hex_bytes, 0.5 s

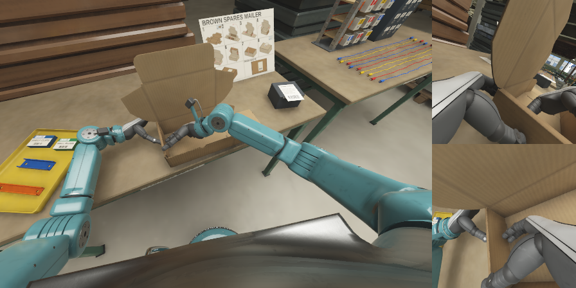R -172 424 289, -82 30 -49, -19 66 72, 85, tips 15 -3 125, 21 95 126, 4 97 125. L -206 439 358, 92 37 -13, -16 5 -98, 79, tips 15 1 124, 22 -94 126, 4 -94 125. Base. Head -10 56. Camera 1310, 0 83 56, 100 0 0

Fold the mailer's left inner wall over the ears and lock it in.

74F8A88508008008003AD8008008007FF81A7F08008008008008008008008008005518008008007F47F7800800800800800800800800800
